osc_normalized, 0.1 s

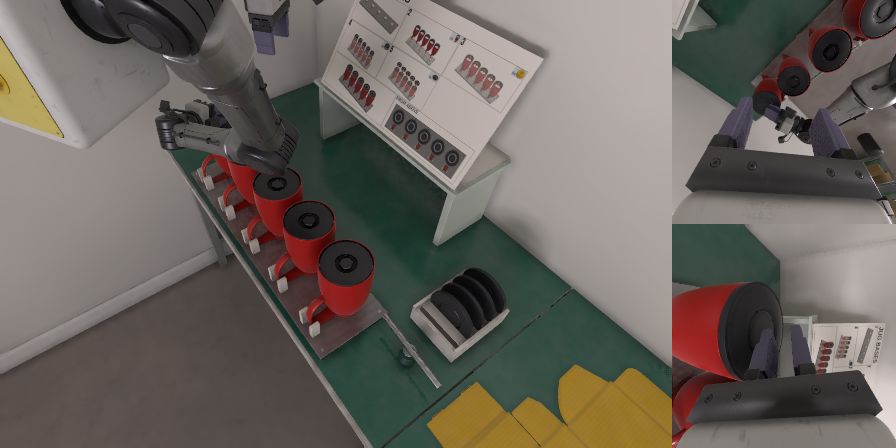R 417 81 1001, 94 -3 -34, 34 -1 94, 20. L 422 -119 1252, 0 0 -100, -99 -12 0, 71. Base. Camera -322 -588 1691, 58 25 -78, 40 -92 0

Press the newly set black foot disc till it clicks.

[0.011, 0.001, -0.021, 0.006, 0.025, 0.001, 0.58, 0.000, 0.000, 0.000, 0.000, 0.000, 0.000, -0.51, 0.000, 0.000, 0.000]
